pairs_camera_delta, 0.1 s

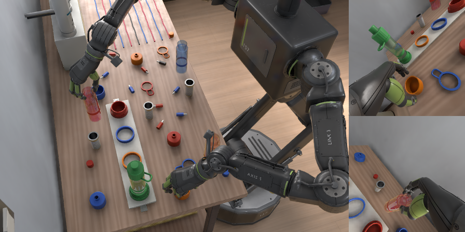R -293 -82 1209, -1 59 81, -81 47 -35, 30, tips 15 24 124, 25 68 125, 7 70 125, -9 40 59, -21 39 53. L 27 231 1151, 0 58 81, 100 -8 5, 66, tips 15 -6 124, 24 -87 126, 6 -87 125, -10 -40 66, -21 -39 60. Base. Camera 1120, 0 -58 -81

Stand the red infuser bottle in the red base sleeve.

R: position x=+24 y=-27 z=-13 rotation rx=+0.0 ry=+0.1 rz=-0.1 grip=-15 thumb thumb_x=+4 thumb_y=+35 thumb_z=-13 index index_x=-3 index_y=-17 index_z=-6 middle middle_x=-1 middle_y=-17 middle_z=-7 ring ring_x=+0 ring_y=+0 ring_z=-1 little little_x=+0 little_y=+1 little_z=-1 | L: position x=+0 y=+0 z=+0 grip=+1 thumb thumb_x=+0 thumb_y=+1 thumb_z=+0 index index_x=+0 index_y=+1 index_z=+0 middle middle_x=+0 middle_y=+0 middle_z=+0 ring ring_x=+0 ring_y=+0 ring_z=+0 little little_x=+0 little_y=+0 little_z=+0 | base forward=+0 left=+0 turn_left=+0.0
